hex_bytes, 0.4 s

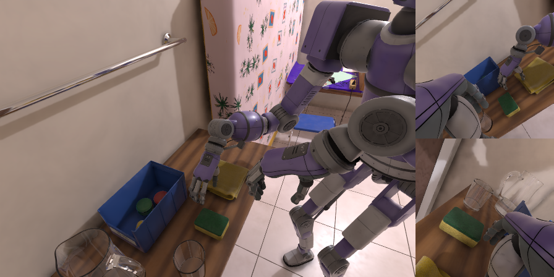R -37 572 471, -7 99 -13, -51 -15 -85, 80, tips 15 -1 124, 21 94 125, 4 95 125, -12 95 122. L 118 340 273, -1 100 0, 88 1 -48, 51, tips 15 -14 124, 21 -80 126, 4 -80 126, -13 -80 122. Camera 622, -4 59 81, 100 7 0

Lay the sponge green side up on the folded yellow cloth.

8018C062E80080080029780080080080080080080080080080080080080080080080080080077C800800800800800800800800800800800800
